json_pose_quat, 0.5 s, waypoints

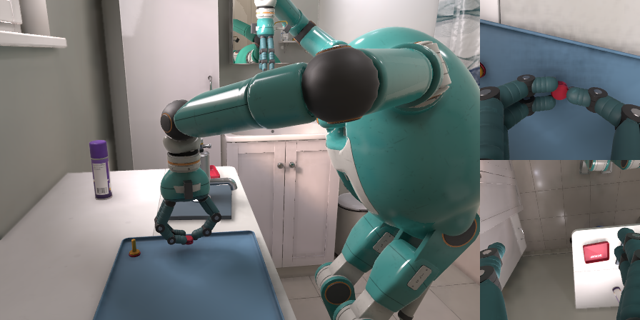R 275 -343 329, 0 0 -100, 0 100 0, 126, tips 0 -75 146, 12 74 147, -12 74 147. L 512 266 25, -1 -1 -100, -98 -19 1, 10, tips 0 16 129, 12 -10 130, -12 -12 130. Base. Camera 469 931 374, -8 -96 -28, -100 9 0
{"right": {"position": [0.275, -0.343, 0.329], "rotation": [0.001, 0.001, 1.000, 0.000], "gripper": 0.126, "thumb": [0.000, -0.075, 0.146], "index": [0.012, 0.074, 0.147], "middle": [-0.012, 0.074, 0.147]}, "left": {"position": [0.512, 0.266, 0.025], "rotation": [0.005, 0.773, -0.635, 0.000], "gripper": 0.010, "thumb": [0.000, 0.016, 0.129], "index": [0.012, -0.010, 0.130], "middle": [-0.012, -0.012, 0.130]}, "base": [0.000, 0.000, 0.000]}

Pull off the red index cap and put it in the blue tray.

{"left": {"position": [0.512, 0.268, 0.016], "rotation": [0.004, 0.779, -0.628, 0.000], "gripper": 0.000, "thumb": [0.000, 0.013, 0.128], "index": [0.012, -0.008, 0.128], "middle": [-0.012, -0.009, 0.129]}}
